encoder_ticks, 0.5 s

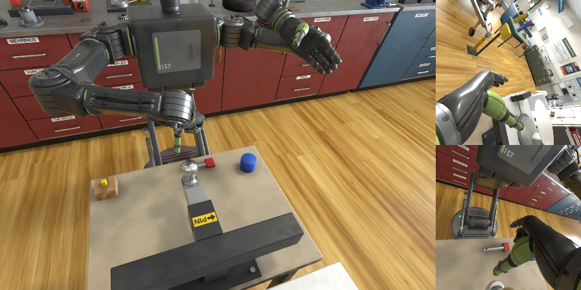R joints 92 26 -89 88 129 -92 -83, 381 -54 917, -5 -5 -100, -85 53 2, 72, tips 15 -12 123, 15 106 124, 6 43 74, -10 41 66, -21 39 59. L joints 82 60 -43 138 -140 105 -14, 472 262 1190, 92 -37 -10, -32 -89 33, 96, tips 15 12 123, 21 -106 124, 4 -106 125, -13 -107 122, -28 -104 102. Torso joints 334. Base. Camera 922 -158 1427, -66 27 -70, 33 94 5
3090,2339,1035,3054,3521,1003,1105,72,15,-12,123,15,106,124,6,43,74,-10,41,66,-21,39,59,2980,2726,1560,3621,453,3246,1891,96,15,12,123,21,-106,124,4,-106,125,-13,-107,122,-28,-104,102,334,0,0,2048

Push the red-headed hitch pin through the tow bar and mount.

3059,2116,1006,2909,3467,913,962,71,15,-10,124,15,102,125,7,44,74,-10,41,66,-21,39,59,2985,2723,1561,3617,457,3249,1887,96,15,12,123,21,-106,124,4,-106,125,-13,-107,122,-28,-104,102,332,0,0,2048
